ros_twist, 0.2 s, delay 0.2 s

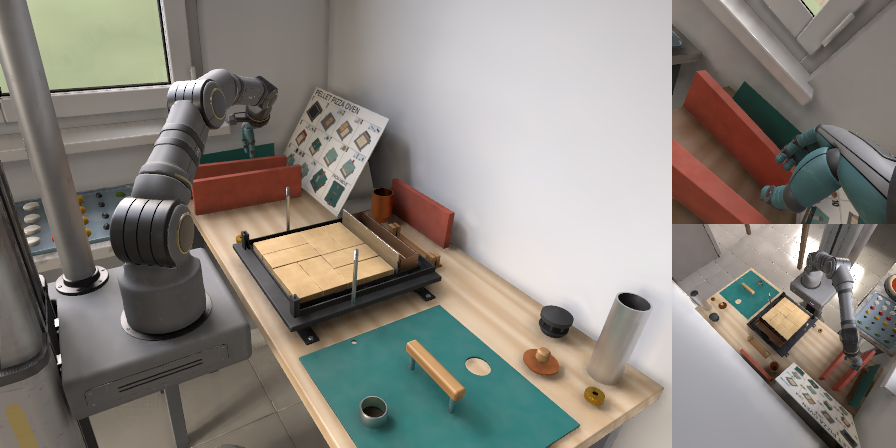R 404 509 149, 0 0 -100, 11 99 0, 30, tips 13 18 104, 17 61 106, 4 61 105. Base. Camera -14 -678 601, 45 75 -48, 87 -50 4

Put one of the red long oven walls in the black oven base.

twist: {linear: {x: -0.001, y: 0.000, z: 0.002}, angular: {x: 0.00, y: 0.00, z: 0.00}}
gripper: {position: 0.030}
thumb: {thumb_x: 0.000, thumb_y: 0.000, thumb_z: 0.000}
index: {index_x: 0.000, index_y: 0.000, index_z: 0.000}
middle: {middle_x: 0.000, middle_y: 0.000, middle_z: 0.000}
cmd_vel: {linear: {x: -0.038, y: 0.128}, angular: {z: 0.00}}
